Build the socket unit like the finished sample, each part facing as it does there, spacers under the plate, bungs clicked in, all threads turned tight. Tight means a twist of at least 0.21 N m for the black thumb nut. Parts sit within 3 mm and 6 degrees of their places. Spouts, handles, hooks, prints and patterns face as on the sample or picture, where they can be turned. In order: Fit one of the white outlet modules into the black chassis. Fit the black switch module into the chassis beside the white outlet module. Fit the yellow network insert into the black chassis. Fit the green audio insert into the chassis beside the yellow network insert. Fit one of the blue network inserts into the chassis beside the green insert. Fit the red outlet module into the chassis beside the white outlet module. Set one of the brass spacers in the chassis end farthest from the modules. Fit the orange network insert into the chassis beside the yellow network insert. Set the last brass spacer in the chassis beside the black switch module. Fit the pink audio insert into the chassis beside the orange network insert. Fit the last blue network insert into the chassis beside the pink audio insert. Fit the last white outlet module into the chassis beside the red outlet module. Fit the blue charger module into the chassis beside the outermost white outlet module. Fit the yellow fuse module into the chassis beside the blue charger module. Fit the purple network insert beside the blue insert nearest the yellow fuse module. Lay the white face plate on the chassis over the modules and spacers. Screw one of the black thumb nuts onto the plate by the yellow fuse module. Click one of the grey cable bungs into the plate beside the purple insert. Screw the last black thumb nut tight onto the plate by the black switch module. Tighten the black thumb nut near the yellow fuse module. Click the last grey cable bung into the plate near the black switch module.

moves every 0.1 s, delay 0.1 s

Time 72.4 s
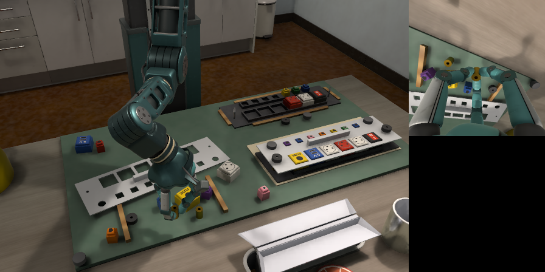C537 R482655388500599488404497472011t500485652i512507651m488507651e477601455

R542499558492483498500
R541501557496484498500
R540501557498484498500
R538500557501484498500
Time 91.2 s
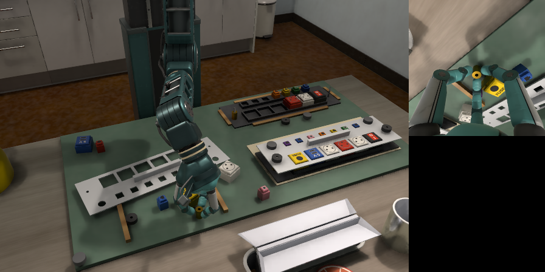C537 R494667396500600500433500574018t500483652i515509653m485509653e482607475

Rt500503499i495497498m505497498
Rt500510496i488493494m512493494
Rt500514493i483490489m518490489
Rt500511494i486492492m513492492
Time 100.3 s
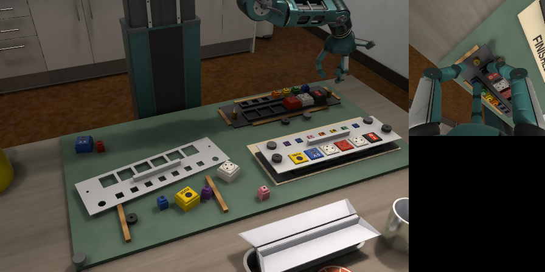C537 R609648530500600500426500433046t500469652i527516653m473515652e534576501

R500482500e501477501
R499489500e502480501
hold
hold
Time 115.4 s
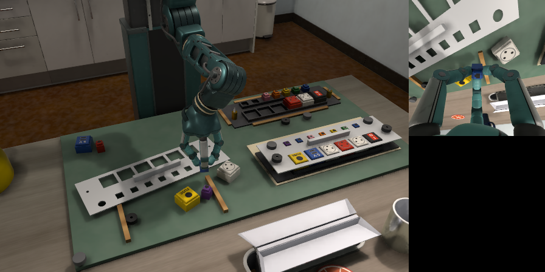C537 R500655426506598482589487456015t500482651i517510652m491505648e483585485

R544500552500522482500i469480477m520489486
R542500553506521483500i469480476m520489486
R540500554512521486500i469480476m520489486
R537501556516521489500i469480476m520489486
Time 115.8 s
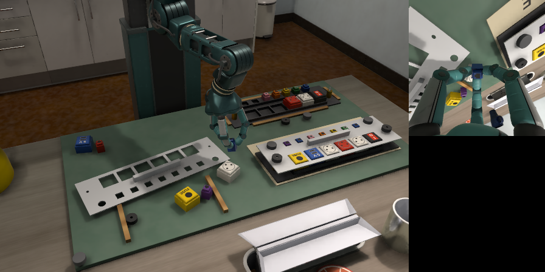C537 R518654447521595478566470432015t500482651i517510652m491505648e474585495

R533501558518521495500i469480476m520489486
R530500560519521500500i469480476m520489486
R527500560517521505500i469480476m520489486
R523500561514521507500t501524485i469480476m520489486
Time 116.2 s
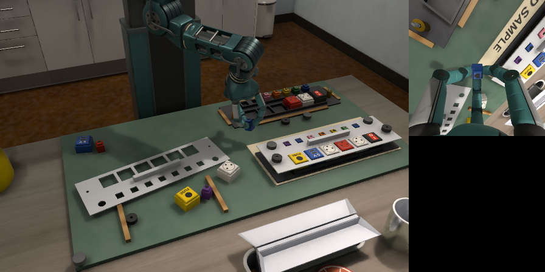C537 R531654471521598494542485410015t500482651i517510652m491505648e471584494

R519500563510522507500i470479476m520490487
R515500565507523506500t501524486i470479476m520490487
R511501567505523505500t501524486i470479476m520490487
R508502567504523504500t501524486i470479476m520490487
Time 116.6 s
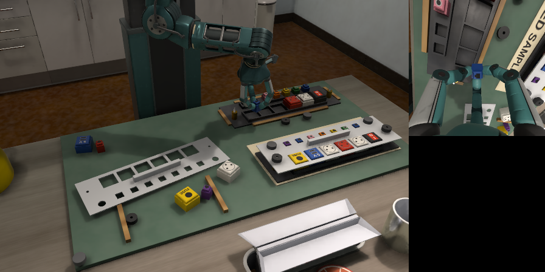C537 R538654496511599500513499401015t500482651i517510652m491505649e470585489

R506507559504520503500t501524486i470479476m520490487
R504512548503516502500t501524486i470479476m520490487
R502516529502510501500t501524486i470479476m520490487
R501516512t501524486i470479476m519490487
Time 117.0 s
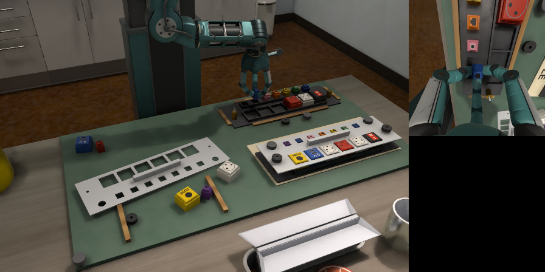C537 R540658518507600501488501401015t500482651i517510652m491505649e472585484

R500511502t501525486i470479476m519490487
R500505500t501519490i475481482m513494493
Rt501517491i478483484m510495495
Rt501518491i478483484m510495495
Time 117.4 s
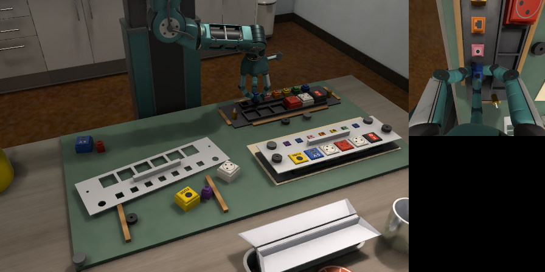C537 R541662519507600501486502401016t500482651i517510652m490506649e473585484

Rt501518491i478482484m511495494
Rt501518491i477482484m511495494
Rt501518491i478482484m511495494
Rt501518491i478482484m511495494
Rt501518490i477482483m511495494
R501500500500500501500t501518490i477482483m511495494
R501501500499500502500t501518490i477482483m511495494
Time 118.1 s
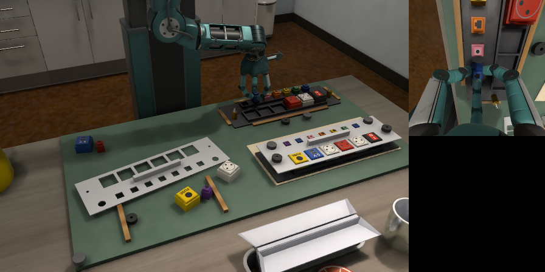C537 R541662519507600501486502401016t500482652i517510652m490506649e473585484

R501504500t501518490i477482483m510495494
R500508500t501518490i477482483m510495494
R500512500t501518490i477482483m510495494
R499513500t501518490i477482483m510496494
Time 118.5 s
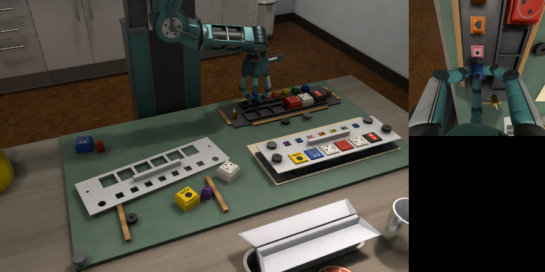C537 R541663519505600501486501401016t500482651i517510652m490506649e475585484

R499510499t501521489i475480481m513494493
Rt501523487i472479478m516492491
R499506499t501525486i469478475m518491489
Rt501525485i469478474m518491489
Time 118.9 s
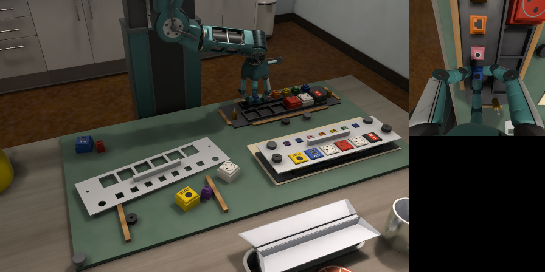C537 R541665519506600501486502401015t500482651i516509651m490506648e476585484

Rt501524486i471478476m518491489
Rt501524486i471478476m518491489
Rt501519490i477483484m513493493
R499503500t500507497i491493496m505498498
R499500500t500499500i500500501m499500500
R500496500t500499500i501500500
R500491500t500499500m498501500
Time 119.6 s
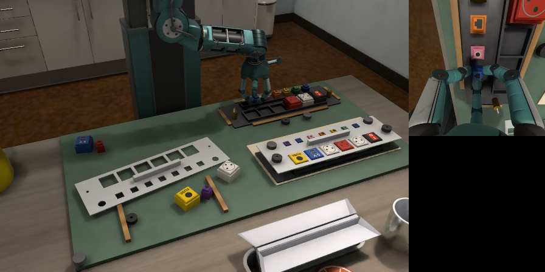C537 R541665519506600501486501401019t500480651i518510652m489506649e476585484

R500480500t500499500i501501499m498501500
R499473500t500494500i504502499m493504501
R499474500t500487500i510506500m486508502
R500480500t500483501i514508501m481511503
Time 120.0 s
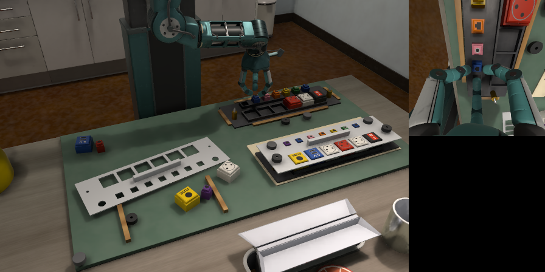C537 R541657519505600501486501401026t500476652i520512651m485509649e474585484

R501489500t500482501i516509501m480512503
R500496500
Ri507504500m491505500
Rm496502500
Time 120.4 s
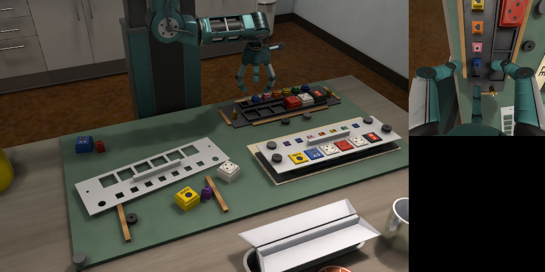C537 R541653519505600501486501401067t500457653i536521653m464521653e473585483

B500500501
B497500508
B492500521
B486500538
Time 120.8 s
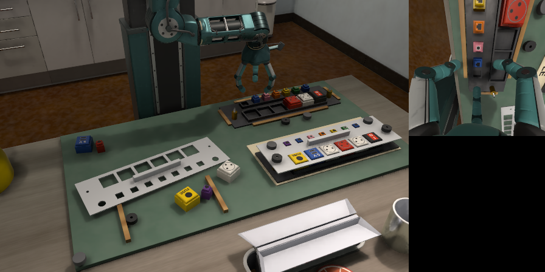C537 R540653521505600501487501401071t500456653i538522652m462522653e473585484

R500500502 B481499553
B476499565
B473498573
R499500501 B471498576
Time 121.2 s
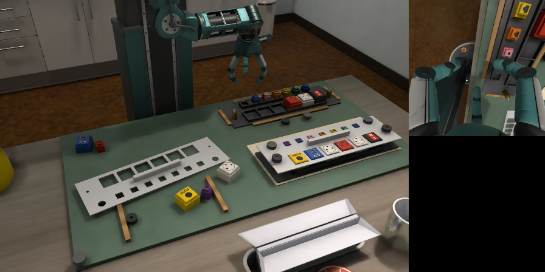C537 R534653538505600501502501400071t500456653i538522652m462522653e472585490

B472498576
B473498572
B476498566
B479499556
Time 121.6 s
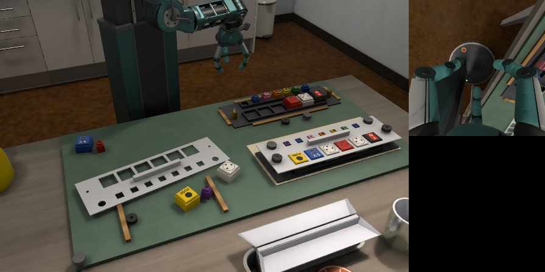C537 R520653560505600502524501403071t500456653i538522652m462522653e470585500

B484499543
B489499528
R501500498 B495500513
hold
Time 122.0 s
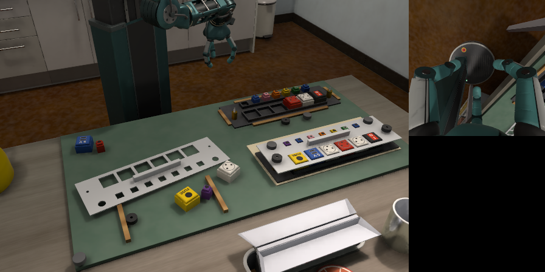C537 R510653570505600503535501406071t500456653i538522652m462522653e468585506

hold
hold
hold
hold
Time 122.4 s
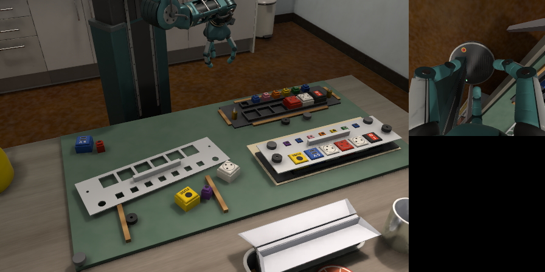C537 R511653570504600503534501406071t500456653i538522652m462522653e468585506

R502497495500498500500
R506495487500494499500
R512496471501487498500
R517498457502481496500
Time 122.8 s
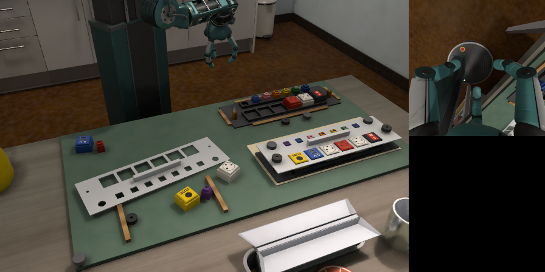C537 R512652566505600503540501408072t500456653i538522652m462522653e467585506

R520499448502477494500
R520500443500475492500
R518501442498475490500
R516501442497475488500
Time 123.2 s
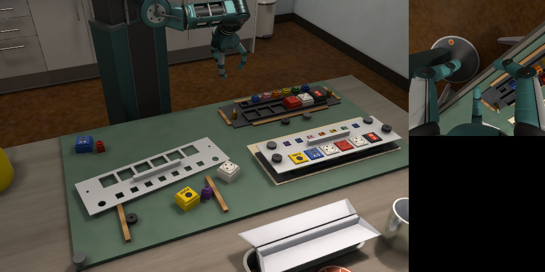C537 R520651545512599509567498426072t500456653i538522652m462522653e462584509

R513501442494475486500
R511500441490476485500
R507500438484476487500
R505500434480475491500
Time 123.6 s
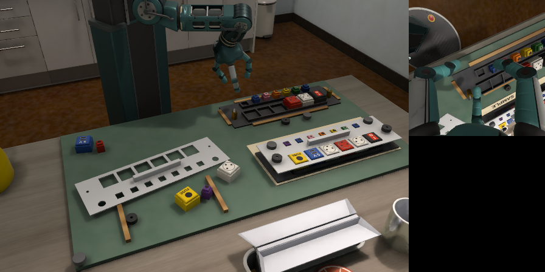C537 R525651522528596508586478453072t500456653i538522652m462522653e459584514

R503500432478474496500
R501500431478474502500
R498500431480474509500
R495500431484474514500
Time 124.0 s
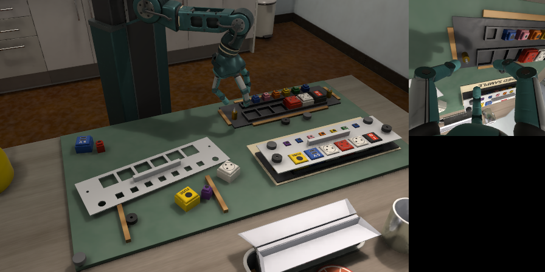C537 R525651494531595493595468494072t500456653i538522652m462522653e461584517

R493499433489474516500
R492499434494473517500
R490499433498472516500
R488499431501472514500
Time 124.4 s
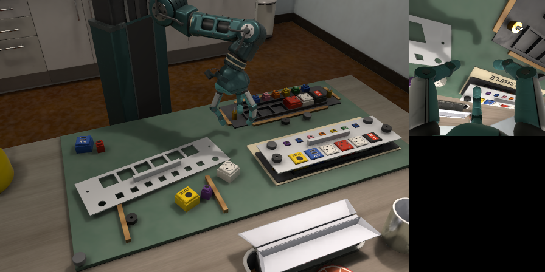C537 R521651468514599491594490533072t500456653i538522652m462522653e473585514

R486500430502471511500
R486501431502471508500
R487509439502474505500
R490517452501480503500
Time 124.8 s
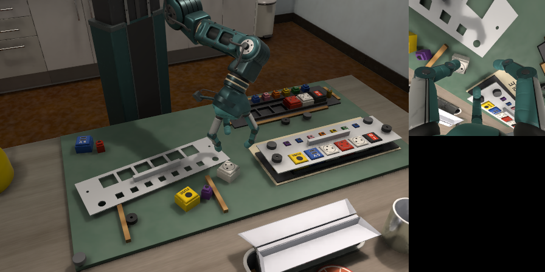C537 R515652441502600499575499567072t500456653i538522652m462522653e483585504

R495520472500488502500
R499518488499494501500
R501511498
R501504500
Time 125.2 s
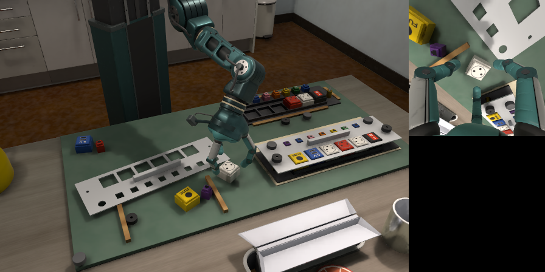C537 R512660431500600501564499577072t500456653i538522652m462522653e487583495

hold
hold
hold
R501506499t500506500i495497500m505497500
R502512498t500511500i490494500m510494500
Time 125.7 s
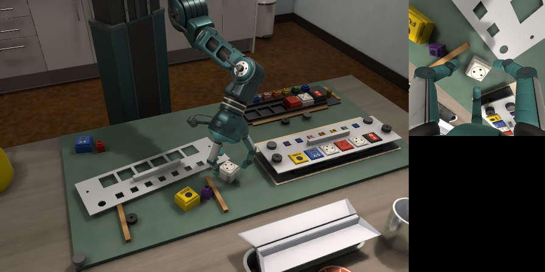C537 R513660431500600500564500577072t500456653i538522652m462522653e487583495

R502516499t500512500i490494500m511494500
R501516499t500512500i489494500m510494500
R501511500t500507498i492495497m508495497
R500505500t500514495i481489492m519489492
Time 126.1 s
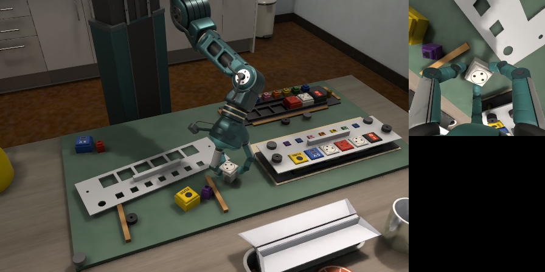C537 R513666430500600500564500577049t500469653i530517653m471517653e489582493

Rt500520490i470483484m529483484
Rt500519490i468481482m532482482
Rt500516492i467481482m532482482
Rm532482482
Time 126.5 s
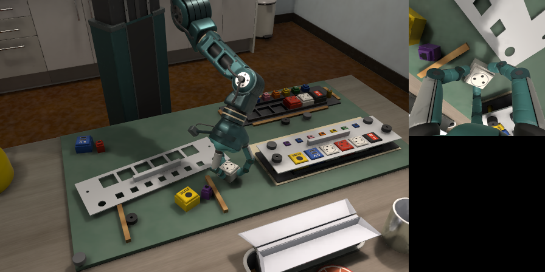C537 R513667430500600500564500577041t500478649i528516652m473516652e490582492

hold
Ri468482482
R500499500i468482482
R500492500
R502482503
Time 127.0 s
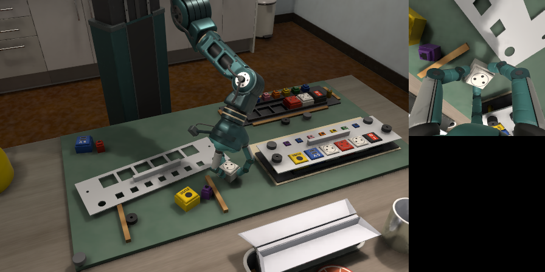C537 R513666430500600500564500577041t500478649i528516652m473516652e489582493

R508470513499502500500
R515464526500505500500
R523473541500508499500i467482482m533483482
R530486552501510499500i467483482m533483482
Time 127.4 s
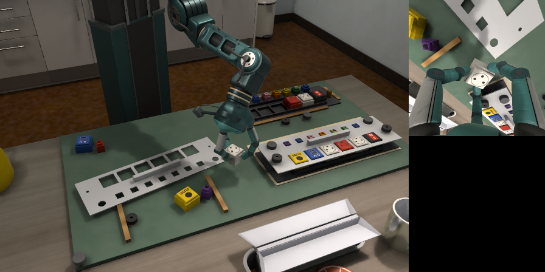C537 R517654437500600499567500574041t500478649i528516652m473516652e487583498

R533496557501511499500i467483482m533483482
R534499558501511499500i467483482m533483482
R534500558500511498500i467483481m533483481
R533500558500511496500i467483481m533483481
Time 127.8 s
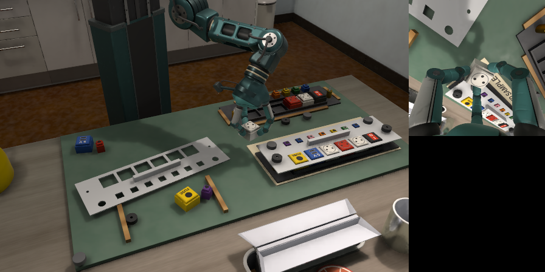C537 R533652463502600499578499562041t500478649i528516652m473516652e488584506

R533500559500512493500t500515493i467483481m533483481
R533500559500512490500i467483481m533483481
R533501558501511488500i467483481m533483481
R533501558502511486500i467483481m533483481
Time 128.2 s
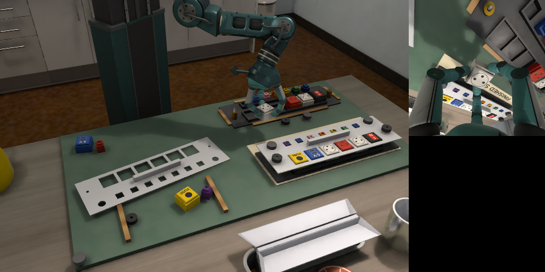C537 R545652483512599496586492550041t500478649i528516651m473516652e489584509

R532502557504511488500i466483481m533484481
R531503554506510492500i466484481m533484481
R524509538506507501500t500514493i466484481m533484481
R514515520504503510500i466484481m533484481
